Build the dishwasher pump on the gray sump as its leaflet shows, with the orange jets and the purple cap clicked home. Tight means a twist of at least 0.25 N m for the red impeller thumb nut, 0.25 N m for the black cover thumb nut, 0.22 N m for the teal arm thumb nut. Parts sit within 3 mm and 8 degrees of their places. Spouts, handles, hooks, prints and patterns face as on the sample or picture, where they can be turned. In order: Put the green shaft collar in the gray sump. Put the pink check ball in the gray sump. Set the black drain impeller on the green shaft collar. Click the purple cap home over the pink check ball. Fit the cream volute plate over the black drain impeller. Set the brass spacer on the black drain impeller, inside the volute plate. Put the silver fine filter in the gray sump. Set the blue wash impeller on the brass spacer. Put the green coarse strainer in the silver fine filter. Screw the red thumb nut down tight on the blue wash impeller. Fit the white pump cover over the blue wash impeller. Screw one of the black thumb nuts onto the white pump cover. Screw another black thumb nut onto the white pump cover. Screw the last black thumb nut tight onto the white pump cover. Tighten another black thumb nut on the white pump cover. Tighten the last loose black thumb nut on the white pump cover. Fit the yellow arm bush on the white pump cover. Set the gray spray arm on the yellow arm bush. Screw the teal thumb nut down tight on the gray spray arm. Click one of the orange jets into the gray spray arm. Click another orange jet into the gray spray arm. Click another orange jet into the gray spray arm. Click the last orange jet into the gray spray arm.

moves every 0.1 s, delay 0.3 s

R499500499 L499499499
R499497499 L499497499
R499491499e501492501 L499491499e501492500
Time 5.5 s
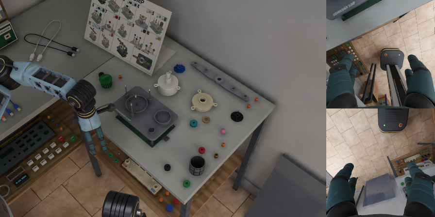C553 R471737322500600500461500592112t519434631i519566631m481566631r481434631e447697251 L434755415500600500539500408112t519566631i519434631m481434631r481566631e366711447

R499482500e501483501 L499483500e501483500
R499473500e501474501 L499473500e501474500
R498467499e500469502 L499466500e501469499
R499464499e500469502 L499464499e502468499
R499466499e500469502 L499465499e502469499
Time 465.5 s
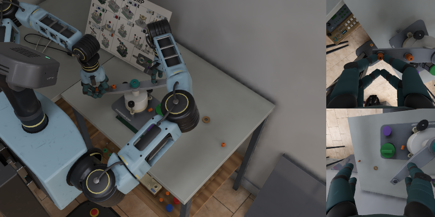C553 R501739457516598485429522567112t518434631i519565631m481566631r481434631e506689390 L435748456500600501597500523008t519511630i519487631m481493629r481506629e368683491

L513500479500481500500
L512500482500484500500
L510500486499487500500
L508499489499490500500
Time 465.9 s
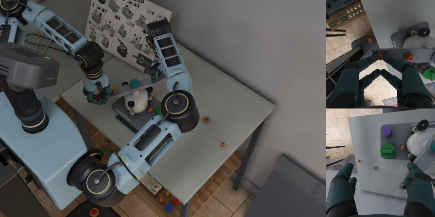C553 R501738457516598485429522567112t518434631i519565631m481566631r481434631e506689390 L439748448500600501588500548008t519511630i519487631m481493629r481506629e378679489

L505499492500493500500
hold
Lt500497499i500504498m500502499r500498499
Lt500499500i500499500m500501500r500501500
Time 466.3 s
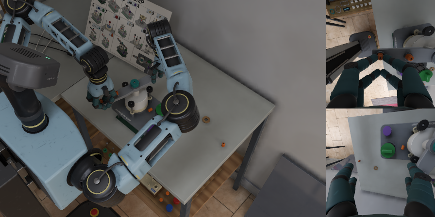C553 R501738457516598485429522567112t518434631i519565631m481566631r481434631e506689390 L442748443499600500580501560008t519511631i519487631m481493629r481506629e383678487

Lt500502500i500498500m500498500r500502500
Lt500504500i500496500m500496500r500504500
Lt500505500i500496500m500495500r500504500
Li500498500m500495501r500505501
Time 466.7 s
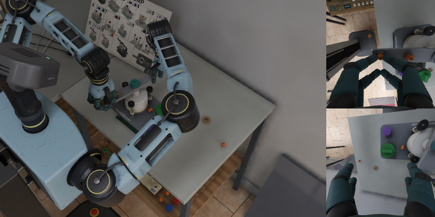C553 R501738457515598485429522567112t518434631i519565631m481566631r481434631e506689390 L443748443499600500579500562011t519513631i519486631m481493629r481508629e383677487

Li500499500m500494501r500506501
Lt500501500i500499500m500494501r500506501
Lt500501500m500495501r500505501
Lr500503501
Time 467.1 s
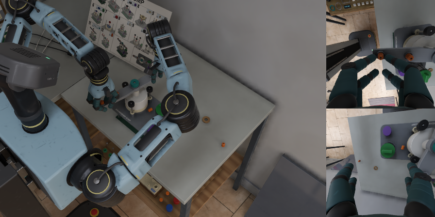C553 R501738457516598485429522567112t518434631i519565631m481566631r481434631e506689390 L443748443499600500579500562018t519517631i519483631m481487629r481513629e383677487

Lm500498501r500502501
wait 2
R500510499
R500522499
R500537499
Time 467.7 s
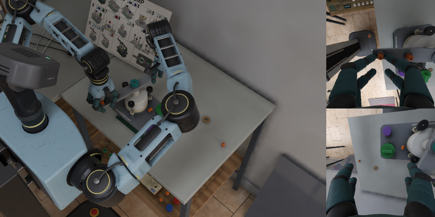C553 R501738457516598485429522567112t518434631i519565631m481566631r481434631e506689390 L443748443499600500579500562020t519518631i519482631m481482631r481518631e383677487

R499546500
R499552500
R499554500
R499552500501500500500
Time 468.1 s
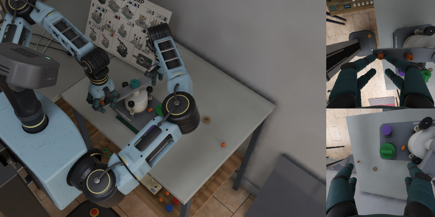C553 R501746457516598484429522567112t518434631i519565631m481566631r481434631e507693391 L443748443499600500579500562020t519518631i519482631m481482631r481518631e383677487

R499548500
R499539500
R499530499
R499522499
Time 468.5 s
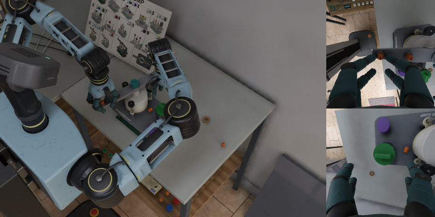C553 R501761458515598484429522567112t518434631i519565631m481566631r481434631e507699391 L443748443499600500579500562020t519518631i519482631m481482631r481518631e383677487

R499517499
R499511499
hold
hold
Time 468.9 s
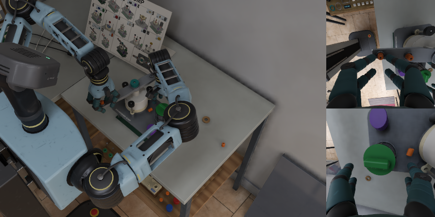C553 R501773458516598485429522567112t518434631i519565631m481566631r481434631e507704393 L443748443499600500579500562020t519518631i519482631m481482631r481518631e383677487

hold
hold
R499501498
R499503498
